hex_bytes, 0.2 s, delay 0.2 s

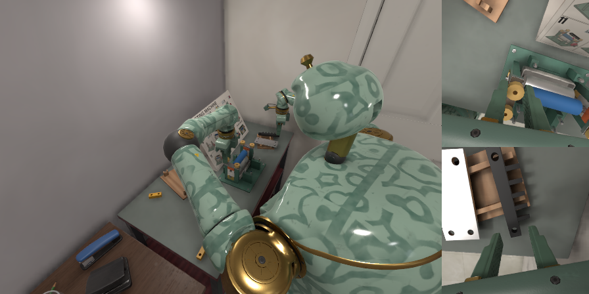R 311 656 997, 0 100 0, 22 0 98, 38. L 6 579 675, 0 100 0, 42 0 91, 22. Base. Camera 1514, -2 61 79, 100 3 0

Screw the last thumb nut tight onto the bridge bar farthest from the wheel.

800800800800800800A85809800830800800800DDF800800800
